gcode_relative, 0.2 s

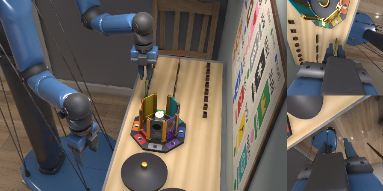R 309 -409 116, 0 0 -100, -34 -94 0, 54. L 435 -48 169, 5 -4 -100, -100 0 -5, 18. Base. Camera 609 -1004 989, -13 71 -69, 98 18 0

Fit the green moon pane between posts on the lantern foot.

T2 G91 G1 X-3.1 Y28.9 Z-20.6 A1.2 B1.7 C0.0 S17.9
